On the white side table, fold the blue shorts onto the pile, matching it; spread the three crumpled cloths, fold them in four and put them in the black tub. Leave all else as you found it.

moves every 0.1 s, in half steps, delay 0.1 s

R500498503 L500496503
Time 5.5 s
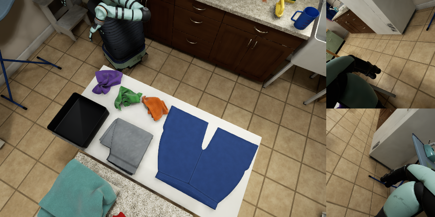C568 R322752567500600500425500434081t513490603i518589604m503590605e274692614 L381763493500600500575500566081t513510603i518411604m503411605e467741525

B500502502
B502507507
B504514514
B505522521
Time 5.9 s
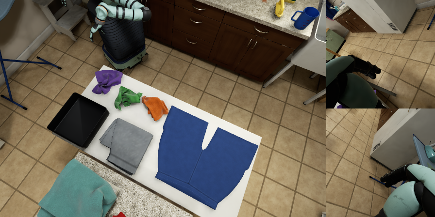C568 R324752564500600500426500432081t513490603i518589604m503590605e276692609 L385763491500600500573500568081t513510603i518411604m503411605e471741524

B506529528
B507536535
B509542541
B510547546
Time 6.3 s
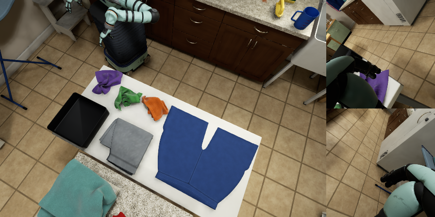C568 R340752545500600500434500425081t513490603i518589604m503590605e287692585 L407763478500600500566500575081t513510603i518411604m503411605e489741521

B510552551
B511558556
B511562560
B512565563
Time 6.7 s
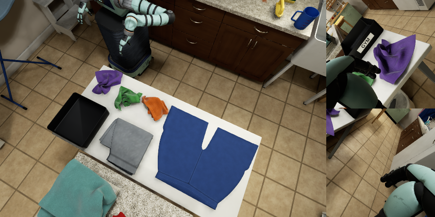C568 R373753514500600500449500414081t513490603i518589604m503590605e309692548 L452763462500600500550500586081t513510603i518411604m503411605e519741519

B512567566
R501496504 B512568567
B513570568
B513570568
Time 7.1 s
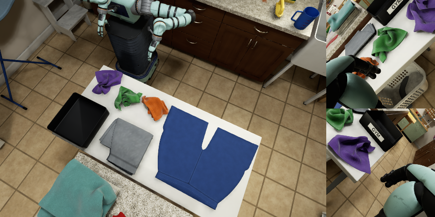C568 R408752492500600500466500406081t513490603i518589604m503590605e344692510 L495763454500600500534500594081t513510603i518411604m503411605e556741524

B512570568
B512568567
B512566565
B512563562
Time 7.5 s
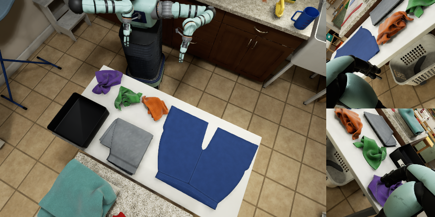C568 R453752474500600500486500401081t513490603i518589604m503590605e386692479 L546763456500600500514500599081t513510603i518411604m503411605e590741537

B511560558
B510555554
B510550549
B509545544
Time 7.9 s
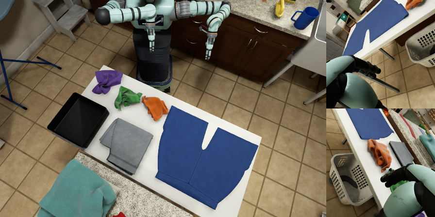C568 R495752467500600500504500400081t513490603i518589604m503590605e424692461 L590763466500600500496500600081t513510603i518411604m503411605e616741552

B508539538
B507533532
B506526526
B504519519
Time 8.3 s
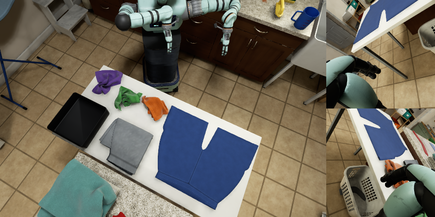C568 R515752466500600500513500401081t513490603i518589604m503590605e448692453 L610764473500600500487500599081t513510603i518411604m503411605e631741563

B503511511
B501504504
hold
hold
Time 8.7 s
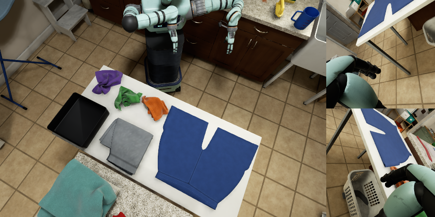C568 R519752466500600500515500401081t513490603i518589604m503590605e453692452 L613763475500600500485500599081t513510603i518411604m503411605e634741565

hold
hold
L501498502
R498498501502502499500
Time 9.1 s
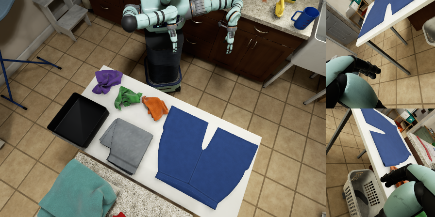C568 R519752467500600500515500401081t513490603i518589604m503590605e454692452 L614763475500600500485500599081t513510603i518411604m503411605e633741565

R500498500508506494500
R506498498517512490500e487514489
R512498496525520484500e485518489
R520498493536528479500e478528484
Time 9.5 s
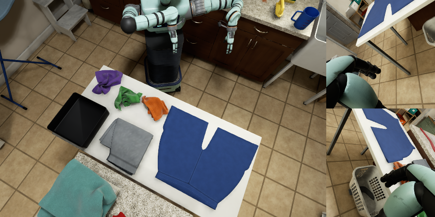C568 R522753466510598515503515401081t513490603i518589604m503590605e451694450 L613763475500600500485500599081t513510603i518411604m503411605e634741565

R525496490546536472500e469540478
R529488482555544467500e464546477
R532480472563552461500e458556476
R536470457573562457500e452562478
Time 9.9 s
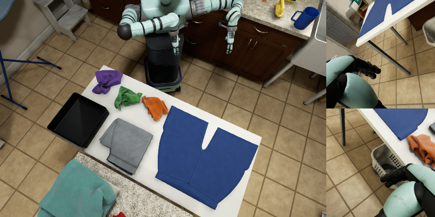C568 R529750463539581543483552416081t513490603i518589604m503590605e444704445 L614763475500600500485500599081t513510603i518411604m503411605e634741565

R534460438584572452500e447568481
R528448408593584448500e441574486
R511440369602594443500e435578492
R483436327610602437500e430578502
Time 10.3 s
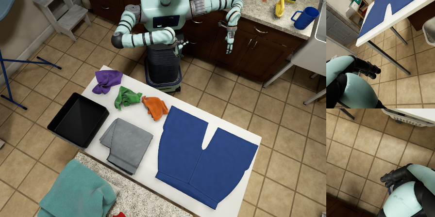C568 R537738442589523539480597486081t513490603i518589604m503590605e432719443 L614763475500600500485500599081t513510603i518411604m503411605e633741565

R441444286618612434500e425584510
R383462246626620429500e422584519
R317490227626620421500e421580530
R290496264596606421500e429556534
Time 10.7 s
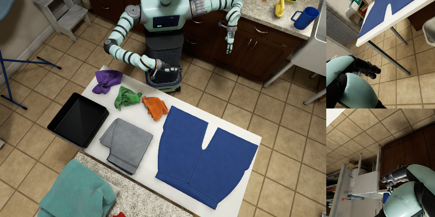C568 R514728386583476450553562558081t513490603i518589604m503590605e415736447 L613763475500600500485500599081t513510603i518411604m503411605e633741565

R330464354534576438500e444514528
R384428428481556464500e456482524
R409420460465552486500e462468523
R409432467470554497500e466464522
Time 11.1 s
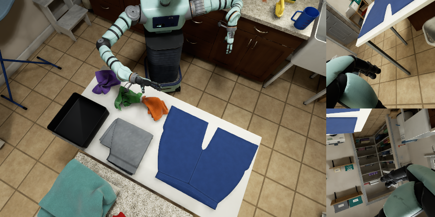C568 R482717362540457419590535525081t513490603i518589604m503590605e404734453 L613763475500600500485500599081t513510603i518411604m503411605e633741565

R399454467480556507500e467466526
R392476470490556517500e470466524
R393496479500552524500e471468528
R397516491512548533500e471468531
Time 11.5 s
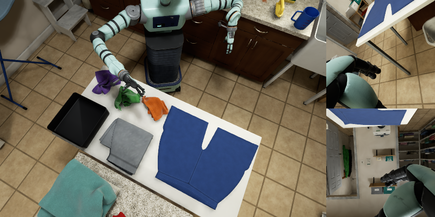C568 R458712354510453412587546485081t513490603i518589604m503590605e396726459 L613763475500600500485500599081t513510603i518411604m503411605e633741565

R406528499523540535500e473470532
R421540500538534522500e487482517
R446542497555532497500e505496496
R474544494567532469500e524506475
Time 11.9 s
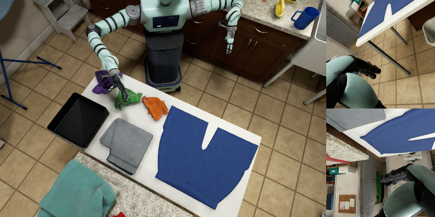C568 R440720353490479403574564479081t513490603i518589604m503590605e393722463 L613763475500600500485500599081t513510603i518411604m503411605e633741565

R500550493572536443500e541522458
R514550495569540428500e549530452
R518554504566542428500e548534458
R521556515564540434500e548534460
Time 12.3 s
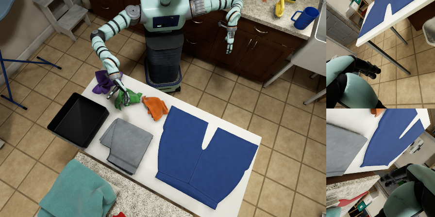C568 R441734352469540414593532481081t513490603i518589604m503590605e402728455 L613763475500600500485500599081t513510603i518411604m503411605e633741565

R522556521561536444500e545534467
R525550524555532450500e542530472
R526548526553528457500e538528480
R524540527546522464500e533524481
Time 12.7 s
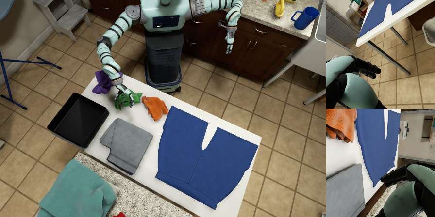C568 R447748358476582449594507466081t513490603i518589604m503590605e410734449 L613763475500600500485500599081t513510603i518411604m503411605e633741565

R520534525539518472500e529522486
R516526523532514479500e525518490
R511518519524510485500e519512492
R507512513516508491500e515510494
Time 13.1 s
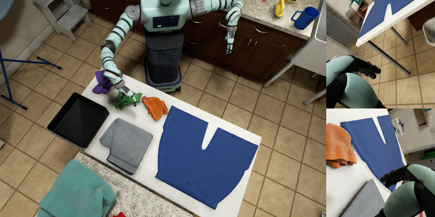C568 R451755363487595473590500457081t513490603i518589604m503590605e414738447 L613763475500600500485500599081t513510603i518411604m503411605e633741565

R503502508508504494500
R501498504
hold
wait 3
R498494504
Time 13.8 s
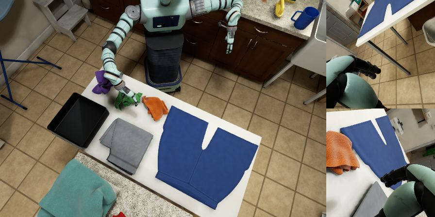C568 R452756364489597477589500455081t513490603i518589604m503590605e415739447 L613763475500600500485500599081t513510603i518411604m503411605e633741565

hold
hold
hold
B501501500
B504503500
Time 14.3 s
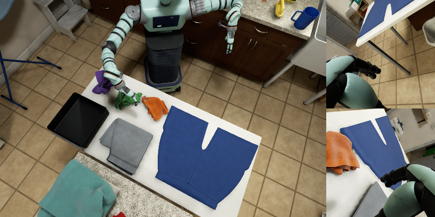C568 R452755364489597477589500455081t513490603i518589604m503590605e415739447 L613763475500600500485500599081t513510603i518411604m503411605e634741565

B508506500
B514510500
B519514500
B524517500
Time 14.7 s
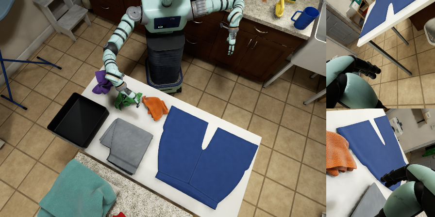C568 R458756358489597477589500455081t513490603i518589604m503590605e420739442 L619763469500600500485500599081t513510603i518411604m503411605e639741560

B528520501
B533524501
B537527500
B541530500
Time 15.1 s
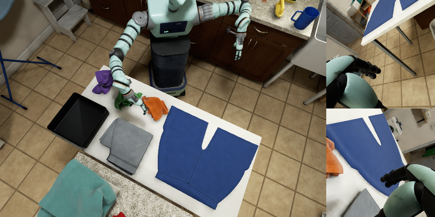C568 R469755347489597477590500455081t513490603i518589604m503590605e432739429 L630763458500600500485500599081t513510603i518411604m503411605e651741548

R501498502 B544532500
B548535500
B551537501
B553539501
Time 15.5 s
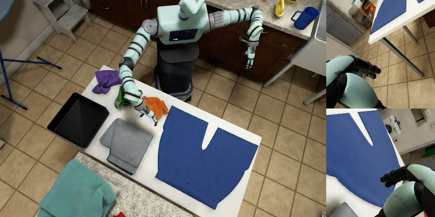C568 R487756328489597477590500456081t513490603i518589604m503590605e450739411 L649763440500600500485500599081t513510603i518411604m503411605e669741530

B555540500
B556541500
B557542501
B559542501
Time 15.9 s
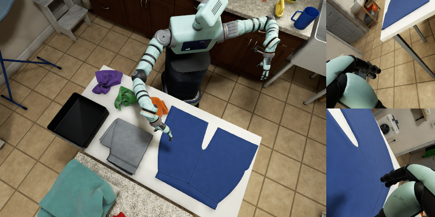C568 R509756306489597477590500456081t513490603i518589604m503590605e472739389 L670763418500600500485500599081t513510603i518411604m503411605e690741508

B559542500
B558543500
B558542500
B557541501
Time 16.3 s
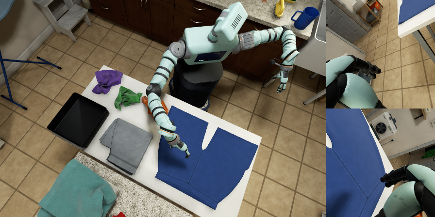C568 R532756284489597477590500456081t513490603i518589604m503590605e494739366 L693763395500600500485500599081t513510603i518411604m503411605e712741486

B555540501
B553539500
B551537500
B547535501
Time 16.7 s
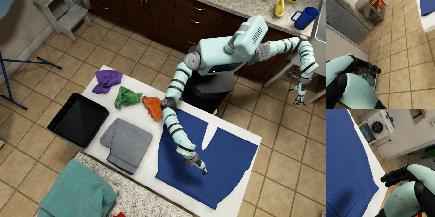C568 R553756263489597477590500456081t513490603i518589604m503590605e515739346 L714763375500600500485500599081t513510603i518411604m503411605e733741465

B544532501
B541530500
B537527500
B533524500
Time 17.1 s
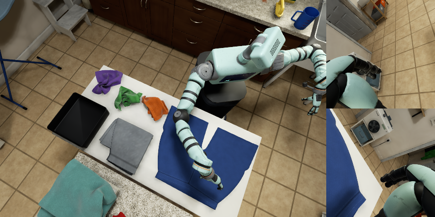C568 R569756247489597477590500456081t513490603i518589604m503590605e531739330 L730763359500600500485500599081t513510603i518411604m503411605e749741450

B529521500
B524518500
B519514500
B515510500
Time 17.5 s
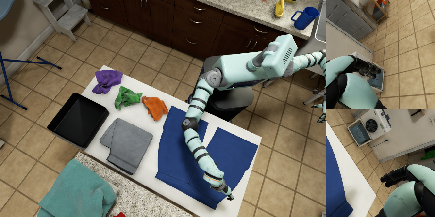C568 R579756237489597477590500456081t513490603i518589604m503590605e540739320 L740764349500600500485500599081t513510603i518411604m503411605e759741440

B510506500
hold
hold
hold
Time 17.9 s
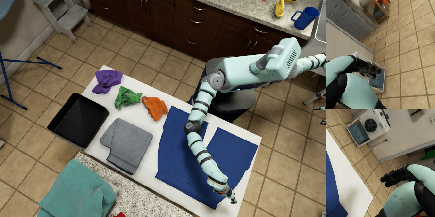C568 R580756235489597477590500456081t513490603i518589604m503590605e542739318 L741763347500600500485500599081t513510603i518411604m503411605e760741438

hold
hold
hold
hold
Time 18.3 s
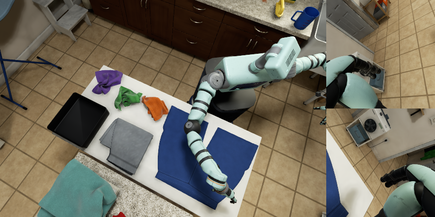C568 R580756235489597477590500456081t513490603i518589604m503590605e543739318 L741763347500600500485500599081t513510603i518411604m503411605e761741438

hold
hold
hold
hold
Le504512492
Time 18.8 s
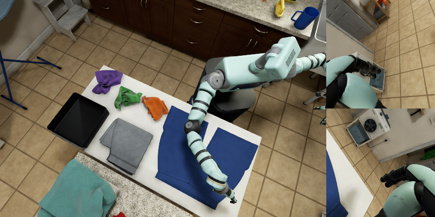C568 R580755235489597477590500456081t513490603i518589604m503590605e543739318 L741763347500600500485500599081t513510603i518411604m503411605e760741438

Le503532483
Le502542476
Rt500501500i500499500m500499500 Lt500499500i500501500m500501500e502546476
R498500501t500506501i500494501m500493500 L490498500500506500500t500494501i500506501m500507500
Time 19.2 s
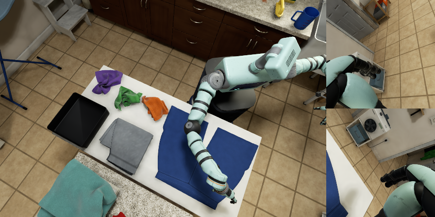C568 R580755235489597477590500456081t513490603i518589604m503590605e543739318 L741763347500600500485500599081t513510603i518411604m503411605e761750434

R499504498t500511501i500488501m500488500 L479496491500512500500t500489501i500512501m500512500e506506474
R499506498t500515501i500486501m500488500 L469496485500518500500t500485501i500514501m500512500
R498508497t500513500i500488500m500488500 L465498486500520500500t500487500i500512500m500512500
R498508497t500512500i500489500m500488500 L462496485500522500500t500489500i500511500m500512500
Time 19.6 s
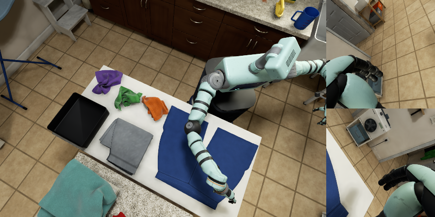C568 R580757234489597477590500456063t513502605i518576606m503578605e543740317 L736763345500600500495500600062t513498605i518424606m504422605e762750429

R498506497t500506500i500490500m500488500 L461496484500524500500t500494500i500510500m500512500
R498508497t500507500i500495500m500495500 L460496482500524500500t500491500i500504500m500503500
R498510497t500501500i500499500m500498500 L459498480498526501500t500499500m500501500
R498510497t500513499i500494499m500497499 L456498480498528501500t500499500i500501500m500501500
